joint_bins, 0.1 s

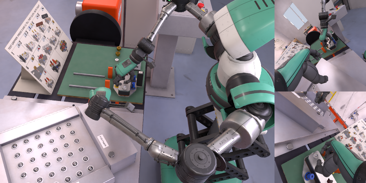R joints 120 54 -119 122 61 -46 54, 501 -111 76, 2 0 -100, 89 46 2, 11, tips 18 28 106, 18 65 107, 7 44 67, -10 42 60, -21 41 54. L joints 100 47 -84 81 130 -67 -60, 561 117 178, 1 -21 -98, -4 98 -21, 67, tips 15 -6 125, 24 -88 126, 6 -88 125, -10 -40 66, -21 -39 59. Torso joints 200. Base. Camera 480 752 951, -4 -68 -73, -100 -2 7

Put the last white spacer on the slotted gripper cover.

130 139 127 124 142 130 106 50 128 128 128 128 128 128 128 128 129 128 127 128 128 128 130 128 128 128 128 128 128 128 180 128 128 128 128 128 128 128 128 128 128 128 128 128 128 128 128 128 128 128
